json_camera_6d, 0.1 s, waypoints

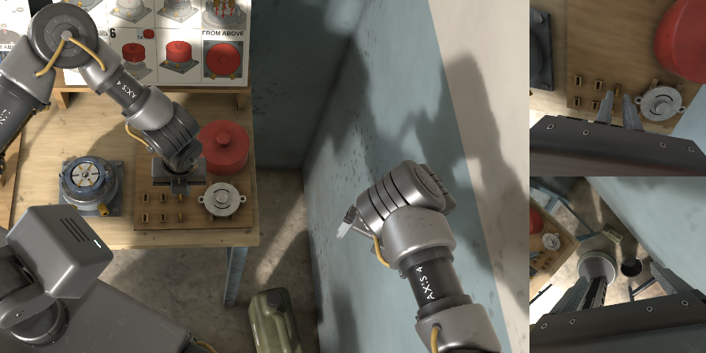R 184 118 932, -10 43 90, 89 44 -11, 110. L -190 30 1255, -11 42 90, 99 -1 12, 17. Camera 1210, 10 -43 -90
{"right": {"position": [0.184, 0.118, 0.932], "rotation": [0.444, -0.788, 0.425, 0.890, 0.443, -0.107], "gripper": 0.110}, "left": {"position": [-0.190, 0.030, 1.255], "rotation": [-0.060, -0.906, 0.420, 0.992, -0.009, 0.123], "gripper": 0.017}}

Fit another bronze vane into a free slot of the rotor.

{"right": {"position": [0.184, 0.120, 0.931], "rotation": [0.454, -0.783, 0.424, 0.885, 0.453, -0.111], "gripper": 0.110}, "left": {"position": [-0.191, 0.033, 1.262], "rotation": [-0.056, -0.905, 0.421, 0.992, -0.004, 0.123], "gripper": 0.017}}
